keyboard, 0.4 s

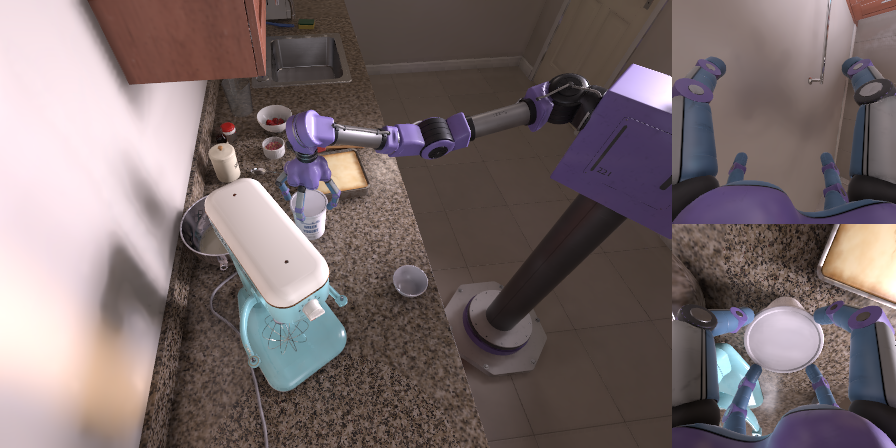R -83 837 739, -3 100 -1, 97 3 -24, 115, tips 0 -68 179, 68 0 179, 0 66 179, -67 0 179. L 1041 394 -2, -20 74 -64, -77 29 57, 195, tips 0 110 179, 110 0 179, 0 -110 179, -110 0 179. Camera 1900, 0 79 61, 100 0 0

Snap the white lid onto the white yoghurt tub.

R> d2 f5 l1 x15
